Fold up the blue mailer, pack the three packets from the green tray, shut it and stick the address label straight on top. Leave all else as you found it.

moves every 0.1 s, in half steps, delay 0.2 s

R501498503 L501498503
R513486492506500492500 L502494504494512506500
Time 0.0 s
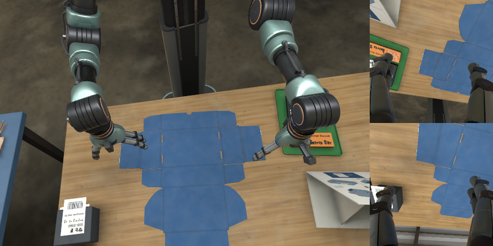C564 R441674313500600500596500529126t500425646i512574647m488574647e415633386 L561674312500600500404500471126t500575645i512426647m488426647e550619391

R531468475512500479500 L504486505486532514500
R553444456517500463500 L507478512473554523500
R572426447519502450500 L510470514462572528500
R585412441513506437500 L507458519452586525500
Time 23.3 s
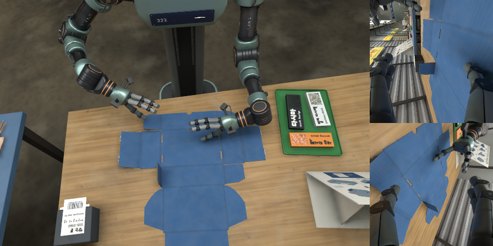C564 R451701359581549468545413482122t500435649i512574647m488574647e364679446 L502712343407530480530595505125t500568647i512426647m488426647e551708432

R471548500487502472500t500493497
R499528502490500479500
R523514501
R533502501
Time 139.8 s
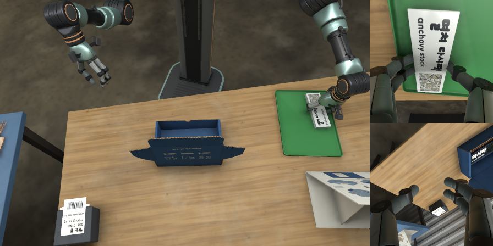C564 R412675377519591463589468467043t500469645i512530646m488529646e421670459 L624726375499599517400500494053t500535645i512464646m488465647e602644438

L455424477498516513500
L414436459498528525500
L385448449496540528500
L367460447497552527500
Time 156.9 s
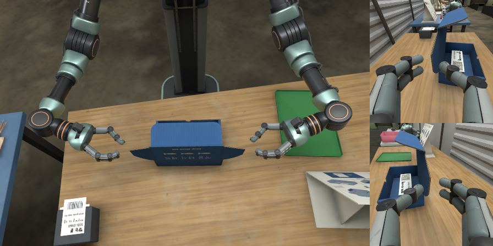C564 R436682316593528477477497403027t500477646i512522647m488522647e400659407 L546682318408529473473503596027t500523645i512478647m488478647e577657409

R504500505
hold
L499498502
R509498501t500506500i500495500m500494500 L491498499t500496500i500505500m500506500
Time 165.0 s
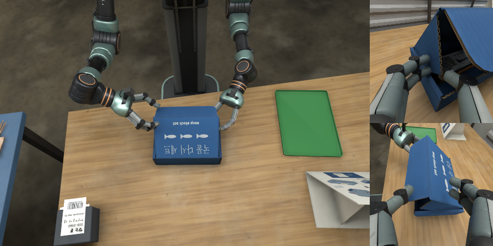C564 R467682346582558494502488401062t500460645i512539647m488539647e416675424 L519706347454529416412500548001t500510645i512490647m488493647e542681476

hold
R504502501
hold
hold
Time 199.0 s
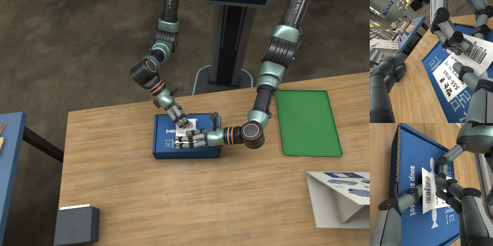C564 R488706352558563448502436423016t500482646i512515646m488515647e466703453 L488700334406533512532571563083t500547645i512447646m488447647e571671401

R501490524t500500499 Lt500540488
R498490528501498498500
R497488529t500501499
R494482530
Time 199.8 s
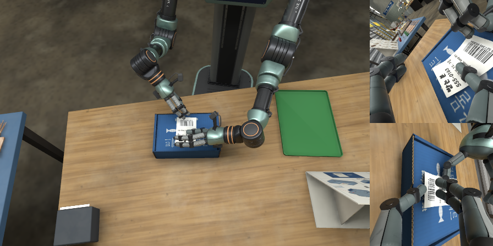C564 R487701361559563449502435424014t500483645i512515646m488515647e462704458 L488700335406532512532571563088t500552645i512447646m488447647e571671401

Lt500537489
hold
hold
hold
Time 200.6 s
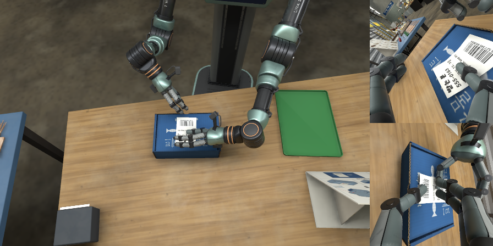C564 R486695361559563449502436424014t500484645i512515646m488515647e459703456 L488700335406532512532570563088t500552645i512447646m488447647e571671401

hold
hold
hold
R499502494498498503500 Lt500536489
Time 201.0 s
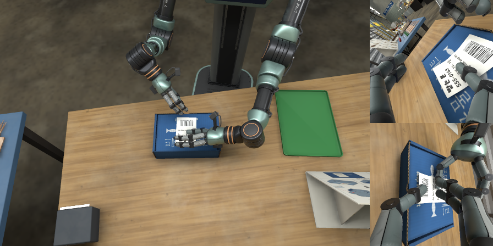C564 R486695361559563449502436424014t500484645i512515646m488515647e460703456 L489700335406532512532570563088t500552645i512447646m488447647e571671400

R497498479488486514500
R493494460477472528500
R491494441465460542500
R490500428459454547500
R491522427469466535500
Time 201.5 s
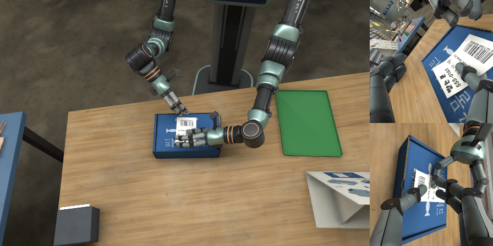C564 R485694356557564449520429433014t500484645i512515646m488515647e462700449 L489700335406533512533570563087t500551645i512447646m488447647e571671400

R494544433485482519500 Lt500537489
R498556456 Lt500538489
R500550478
R498542499
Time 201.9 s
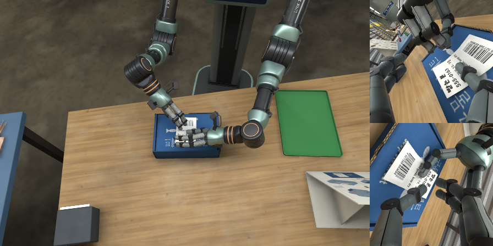C564 R484700343554567449548426454014t500484645i512515646m488515647e465696441 L489700335406532512533570563087t500551645i512447646m488447647e571671401

R499532512
R500520529
R500512543
R502508552502500501500t500495502
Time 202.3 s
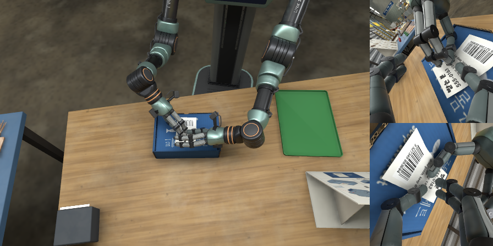C564 R484707343554566448548425454010t500487644i512515646m488515647e466699446 L489700335406532512533570563087t500551645i512447646m488447647e571671400

R507506550t500494502
R522506532t500493502
R539506514t500493502
R549506502t500493503
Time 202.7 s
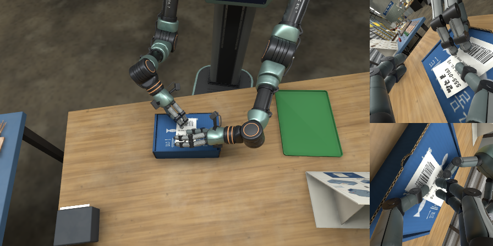C564 R485707354553567448549426454010t500487644i512515646m488515647e466704454 L489700335406532512533570563087t500551645i512447646m488447647e571671400

R547508498t500493503
R531508497
Rt500493502
Rt500492502
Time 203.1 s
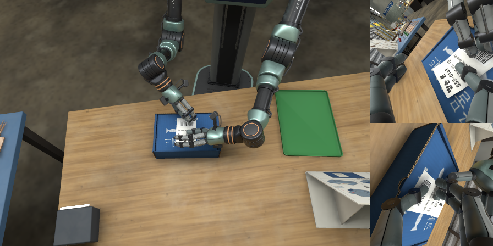C564 R494707355553567448549426454012t500486645i512515646m488515647e475705454 L489700335406532512532571563087t500551645i512447646m488447647e571671400

hold
L507544500
Rt500491503 L507520500
L511492498
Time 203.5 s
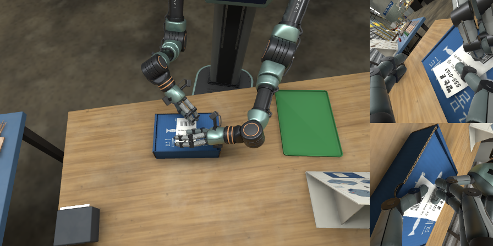C564 R494707355553567448549426454012t500485645i512515646m488515647e476705453 L489700335406532512533571563087t500552645i512447646m488447647e571671401

L537480496
Rt500490503 L570480492t500528490
Rt500489504 L603492487t500515493
L615500483t500505498
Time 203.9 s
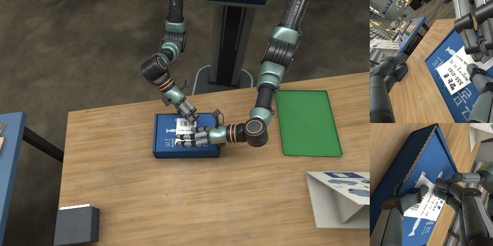C564 R494707355554567449548426454011t500486645i512515646m488515647e476705453 L494695334407534511533571562113t500578640i512447646m488447647e574676403

Rt500488504 L601516486t500497501
L574528490t500492503
Rt500488503 L547544495t500490503
R499510497 L530554498t500493502
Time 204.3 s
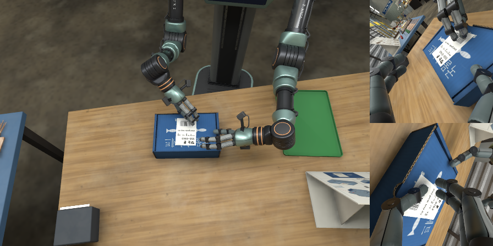C564 R494706354554567448549426454012t500485645i512515646m488515647e476705453 L513697331406533511533571562106t500571642i512447646m488447647e584680402

R500510478 L517546499t500496501
R499512454t500488503 L511536495t500501500
R500512435
R500514428 L505526489t500510500
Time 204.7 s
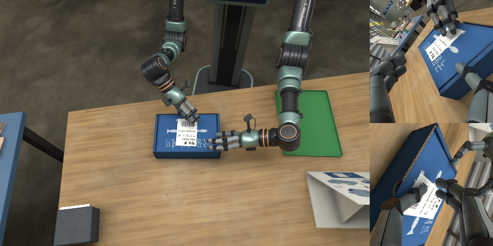C564 R495706351554567448548425454014t500484645i512515646m488515647e476703450 L516701332406533512533571563084t500549645i512447646m488447647e586680402

R502514429 Lt500512500
R500514432 Lt500513500
R495516436 Lt500515499
R486516442 Lt500516499
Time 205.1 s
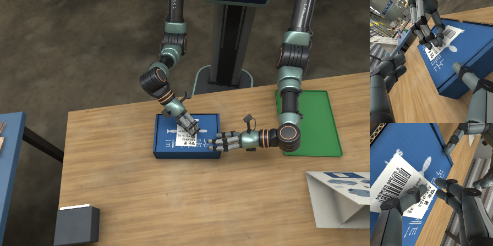C564 R495706338554567449549426454013t500484645i512515646m488515647e476697440 L516701332406533512533571563082t500546646i512447646m488447647e586679402

R468516462 Lt500518498
R455516482 Lt500519498
R450516503 Lt500520498
R458516520t500487504 Lt500521497
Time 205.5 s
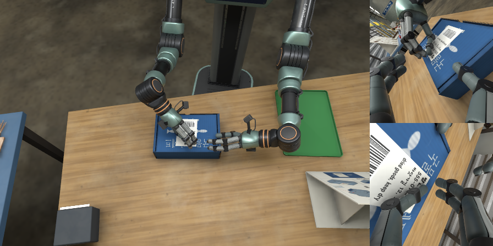C564 R490706331554567448548425454012t500485645i512515646m488515647e472692434 L516701332406533512533571563083t500547646i512447646m488447647e586679402

R473516537 Lt500522497
R487512549t500486504 Lt500523497
R494502549 Lt500524496
R488492543t500486503 Lt500524496
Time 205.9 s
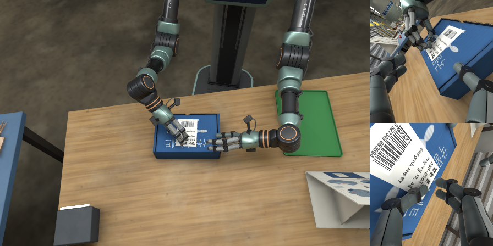C564 R484706337553566448548425455012t500485645i512515646m488515647e467696440 L516700331406533512533571563084t500549646i512447646m488447647e586679401

R461486527 Lt500525496
R428484514t500492501 Lt500526495
R405490506t500497500
R403500505t500508499 Lt500526495
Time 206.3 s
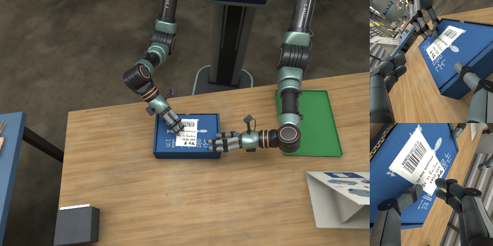C564 R477703344553567448549426454025t500473648i512515646m488515647e460697444 L516700331406533512533571563086t500550646i512447646m488447647e586679401

R428518503t500511498 Lt500527495
R458534501
R486544500
R496548499t500499500 Lt500527494
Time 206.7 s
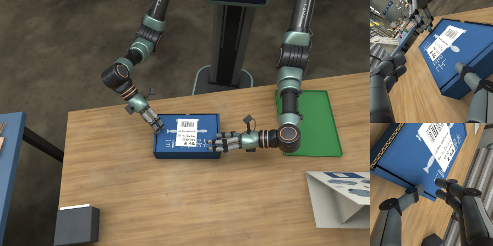C564 R461705345554567449548425454012t500485645i512515646m488515647e448693447 L516700331406533512533571563087t500551646i512447646m488447647e586679401

R498540499t500493503
Rt500486506
Rt500481508 Lt500528494
R503522495t500477509
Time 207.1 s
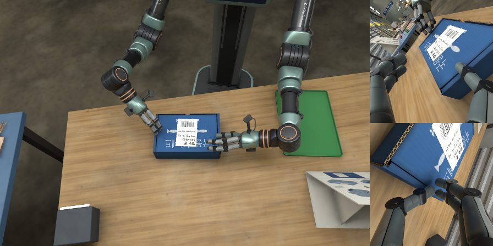C564 R460709345554566448548425455000t500498639i512515646m488515647e448694448 L516700331406533512532571562087t500551646i512447646m488447647e586679401

R503518495t500471509i500503500m500503499 L507528497
R503494495t500459508i500512500m500512499 L507510497
R501466498t500453507i500515500m500515500 L508488498t500528493
R494438508t500450503 L515464503t500527493
R487416523t500459500 L526442512
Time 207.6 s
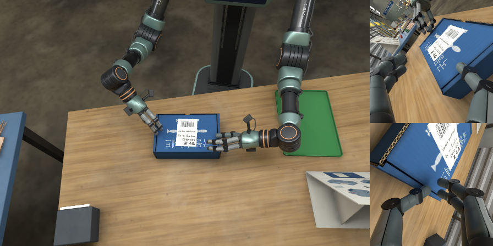C564 R461705344554566448548425454027t500480644i512524646m488524646e448693447 L516699330406533511532571562093t500558645i512447646m488447647e586680402

R488408528t500490499m500503500 L538428526t500510496
R491422528t500517500 L545424533t500487504
R495456518t500523501 L544438532t500478506
R499486504t500517500 L533458522t500480505
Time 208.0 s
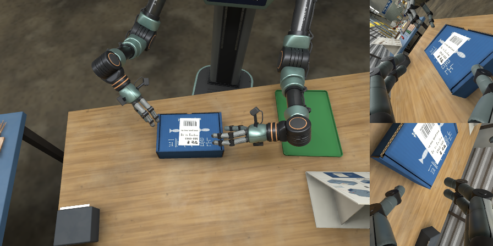C564 R458689349553567449548426453062t500451645i512530646m488530647e441689447 L522686334407534511533572561111t500575640i512447646m488447647e590684404

L518478512t500488502
Rt500504500
R501498503
hold
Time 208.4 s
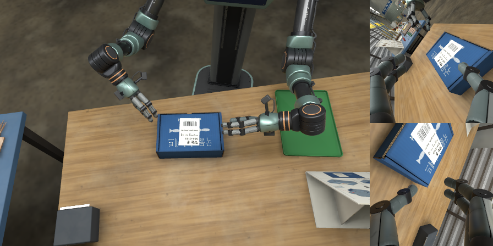C564 R458687349554567449548426453046t500467645i512530646m488530647e440688447 L527680336407534511534572561091t500555645i512447646m488447647e593685405

hold
L501498503
R502498504
R503496507
R503496507
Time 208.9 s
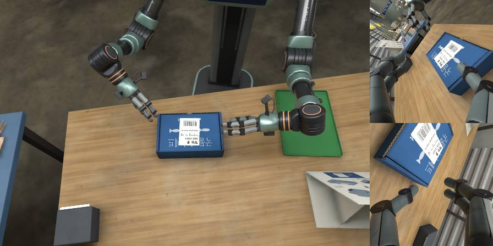C564 R457687349554567449548426453045t500469646i512530646m488530647e440688447 L526680337407534511534572561090t500555645i512447646m488447647e593685405

hold
hold
hold
R501498503
